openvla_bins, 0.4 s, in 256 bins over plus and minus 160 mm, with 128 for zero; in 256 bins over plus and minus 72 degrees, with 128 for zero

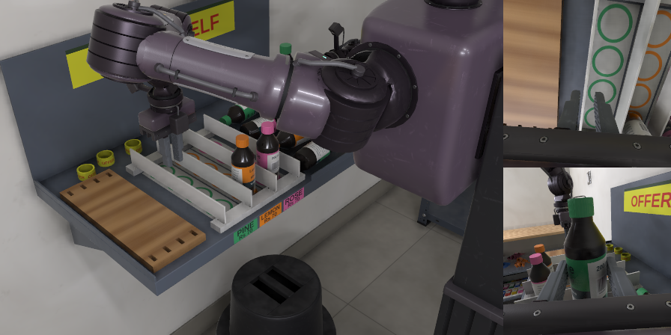R 85 -215 1347, -86 30 -41, -51 -47 72, 48. L -165 -21 1191, 2 83 55, 68 -42 60, 18. Base. Camera 743, -2 -83 -56

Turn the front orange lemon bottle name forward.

128 128 128 128 128 128 95 175 83 102 128 115 120 98 128 128 128
